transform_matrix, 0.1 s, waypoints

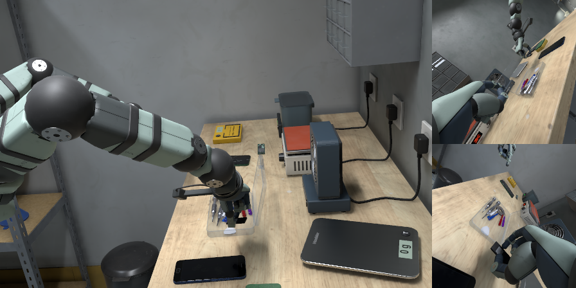R 477 -425 68, 5 -5 -100, 82 56 2, 8, tips 15 25 91, 15 52 92, 5 38 54, -8 36 48. L 570 -82 99, 13 -46 -88, -25 84 -48, 0, tips 27 -65 79, 24 -92 102, 4 -33 54, -8 -32 50. Camera -38 -1058 565, 57 74 -36, 76 -64 -11
right matrix: -0.563 0.825 0.053 0.477 0.824 0.565 -0.051 -0.425 -0.072 0.015 -0.997 0.068; gripper: 0.008; thumb: 0.015 0.025 0.091; index: 0.015 0.052 0.092; middle: 0.005 0.038 0.054; ring: -0.008 0.036 0.048
left matrix: -0.960 -0.246 0.132 0.570 -0.280 0.845 -0.456 -0.082 0.001 -0.475 -0.880 0.099; gripper: 0.000; thumb: 0.027 -0.065 0.079; index: 0.024 -0.092 0.102; middle: 0.004 -0.033 0.054; ring: -0.008 -0.032 0.050

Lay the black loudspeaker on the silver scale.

right matrix: -0.428 0.903 0.031 0.494 0.902 0.429 -0.043 -0.461 -0.052 0.009 -0.999 0.066; gripper: 0.000; thumb: 0.015 0.028 0.089; index: 0.016 0.049 0.090; ring: -0.008 0.035 0.049
left matrix: -0.958 -0.254 0.135 0.571 -0.288 0.844 -0.452 -0.082 0.001 -0.472 -0.882 0.099; thumb: 0.028 -0.065 0.080; middle: 0.004 -0.034 0.054; ring: -0.008 -0.031 0.050
